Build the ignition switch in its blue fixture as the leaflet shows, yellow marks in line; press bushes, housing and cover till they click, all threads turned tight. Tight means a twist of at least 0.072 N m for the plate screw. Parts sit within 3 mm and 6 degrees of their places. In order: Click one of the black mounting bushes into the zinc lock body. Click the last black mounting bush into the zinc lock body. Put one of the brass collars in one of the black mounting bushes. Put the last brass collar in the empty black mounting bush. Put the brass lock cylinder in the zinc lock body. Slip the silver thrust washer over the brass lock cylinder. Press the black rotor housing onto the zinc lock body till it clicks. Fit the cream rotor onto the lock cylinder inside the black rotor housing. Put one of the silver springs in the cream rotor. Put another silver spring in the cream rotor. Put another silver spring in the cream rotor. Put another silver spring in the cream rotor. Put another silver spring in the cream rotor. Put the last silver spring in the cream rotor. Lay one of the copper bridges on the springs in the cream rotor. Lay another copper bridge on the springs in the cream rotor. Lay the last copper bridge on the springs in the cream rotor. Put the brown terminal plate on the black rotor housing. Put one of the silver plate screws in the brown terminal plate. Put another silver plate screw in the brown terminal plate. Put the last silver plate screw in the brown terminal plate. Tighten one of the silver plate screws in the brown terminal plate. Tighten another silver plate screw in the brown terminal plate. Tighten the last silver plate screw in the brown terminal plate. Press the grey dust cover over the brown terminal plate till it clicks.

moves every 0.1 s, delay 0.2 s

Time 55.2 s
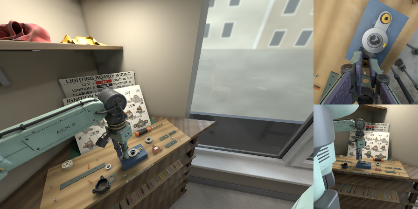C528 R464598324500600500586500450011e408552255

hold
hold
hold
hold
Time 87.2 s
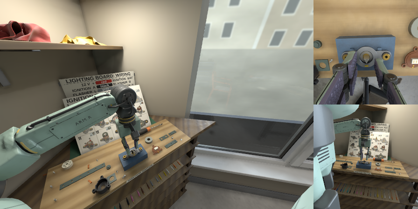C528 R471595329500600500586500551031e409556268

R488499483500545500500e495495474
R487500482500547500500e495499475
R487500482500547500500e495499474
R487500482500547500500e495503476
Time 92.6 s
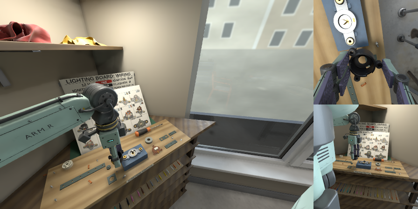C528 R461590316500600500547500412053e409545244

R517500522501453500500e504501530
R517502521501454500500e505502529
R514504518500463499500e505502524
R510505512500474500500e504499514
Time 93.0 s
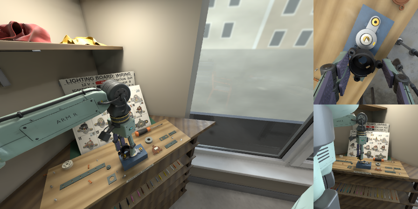C528 R468590325500600500592500460053e411545257

R504503506501486500500
R502501502501494500500
R500500500
hold
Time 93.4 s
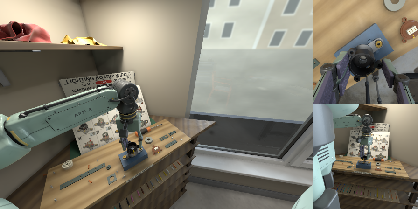C528 R473591330500600500600500499053e413545264

hold
R500502500
R500505500
R500506500
R501506500
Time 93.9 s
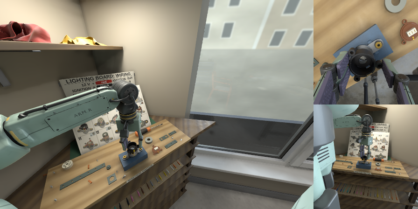C528 R473592330500600500600500500053e413545264

R501506500
R500506500
R500504500
R500503500
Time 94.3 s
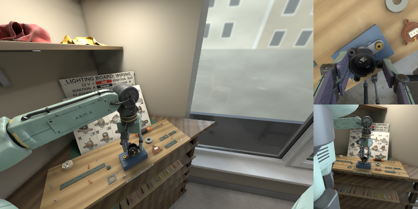C528 R473594330500600500600500500053e412546265

R500504500
R500506500
R500505500
hold
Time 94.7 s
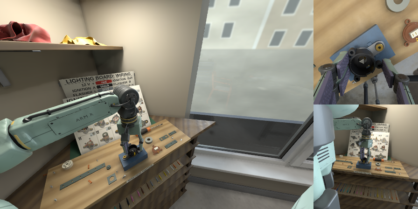C528 R473596330500600500600500500053e412547265

R500500500
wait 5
R500501500
R500503500
R500506500
R500508500
R500510500
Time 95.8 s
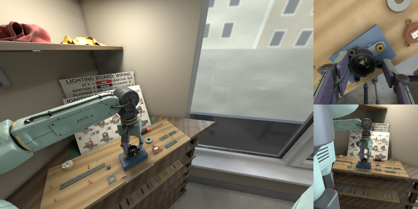C528 R473597330500600500600500500053e412548265

R500511500
hold
hold
R500501501500500500500
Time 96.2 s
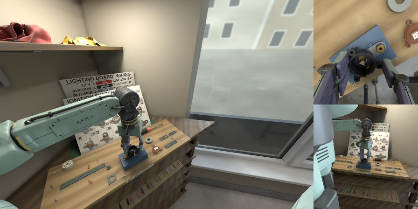C528 R473598331499600501600501500053e412548265

hold
hold
hold
R500500500
hold
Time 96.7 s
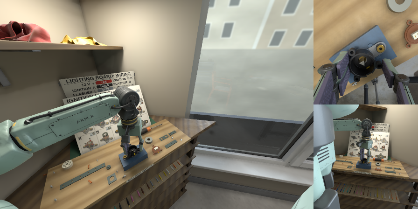C528 R473597331499600501600501500053e412548265

hold
hold
R500500500500500500513
hold
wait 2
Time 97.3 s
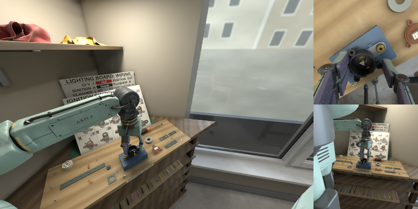C528 R473597330499600501600501500055e412548265

hold
R500500500499500500500
R500500500499501499500
R500496500
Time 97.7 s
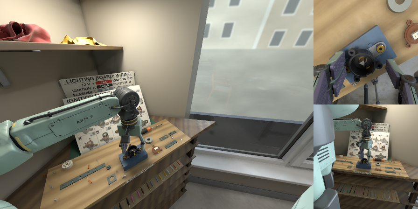C528 R473597330499600501600501500066e412548265

R500491499
R500490499
R501493500
R500496501
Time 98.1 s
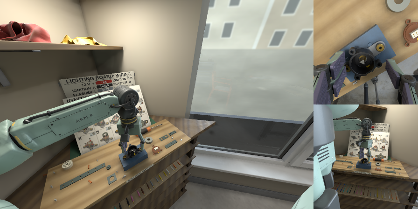C528 R473596330500600500600500500066e412548265

hold
R500499500
hold
hold
